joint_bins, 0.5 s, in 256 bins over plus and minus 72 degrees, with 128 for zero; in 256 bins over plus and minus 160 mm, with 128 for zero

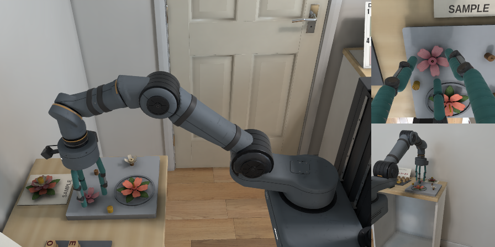R joints 13 -9 44 66 -24 83 111, 666 -67 53, -1 0 -100, 66 -76 -1, 62. Torso joints 688. Base. Camera 375 697 871, 1 -80 -60, -100 1 -2

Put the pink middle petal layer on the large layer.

128 128 129 128 129 127 129 83 128 128 128 128
